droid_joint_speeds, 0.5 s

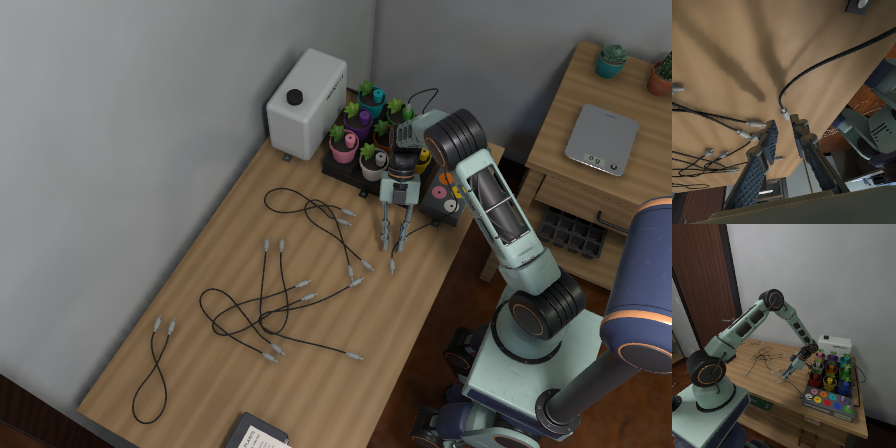R joints 24 53 -15 97 32 68 10, 392 -150 64, -21 54 -82, -93 -36 0, 24. Torso joints 400. Base. Camera 179 608 1511, 22 -44 -87, -89 -46 0

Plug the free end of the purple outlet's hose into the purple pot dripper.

[0.16, 0.42, 0.10, -0.47, -0.04, 0.47, -0.03, 0.82, 0.000, 0.000, 0.000, 0.000]
